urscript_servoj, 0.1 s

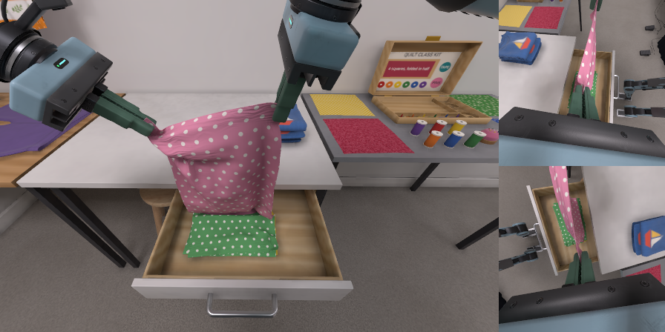R joints 152 24 -82 96 109 -93 -15, 493 -46 1073, 21 18 -96, 98 0 21, 2. L joints 112 49 -42 109 109 -86 -33, 496 163 1048, 14 -69 -71, -98 2 -21, 2. Torso joints 292. Base. Head 0 42. Camera 232 0 1199, 74 0 -67, 0 -100 0
servoj([2.6510, 0.4271, -1.4279, 1.6772, 1.8951, -1.6153, -0.2655]) # right
rq_move(251) # right
servoj([1.9623, 0.8591, -0.7380, 1.8956, 1.9107, -1.5064, -0.5798]) # left
rq_move(249) # left
set_torso([0.292])
set_base([0.000, 0.000, 0.0000])
set_head([0.0001, 0.7326])

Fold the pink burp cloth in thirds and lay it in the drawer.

servoj([2.6535, 0.4485, -1.4291, 1.7561, 1.9056, -1.5964, -0.2119]) # right
rq_move(255) # right
servoj([1.9293, 0.8978, -0.7208, 1.9730, 1.9215, -1.4841, -0.5505]) # left
rq_move(255) # left
